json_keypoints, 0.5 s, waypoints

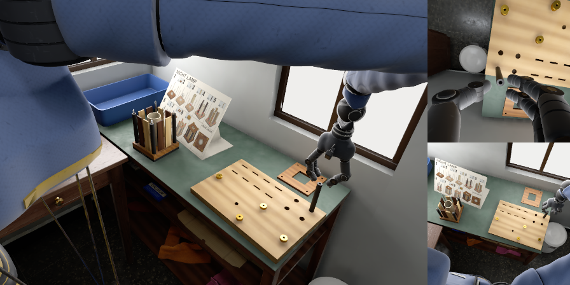R 704 -556 947, 1 6 -100, 11 99 6, 28, tips 0 -26 176, 15 25 178, -15 25 178. Camera -178 -670 1611, 70 44 -56, 56 -83 5
{"arm": {"points": [703.2, -563.0, 1067.0, 701.8, -580.2, 945.8, 707.1, -532.6, 948.6], "thumb": [0.0, -25.7, 176.4], "index": [15.2, 24.9, 177.5], "middle": [-15.2, 24.7, 177.5]}}

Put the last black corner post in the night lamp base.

{"arm": {"points": [704.9, -562.7, 1033.6, 703.3, -580.1, 912.5, 708.7, -531.9, 915.2], "thumb": [0.0, -25.2, 176.3], "index": [15.2, 25.7, 177.4], "middle": [-15.2, 24.7, 177.6]}}
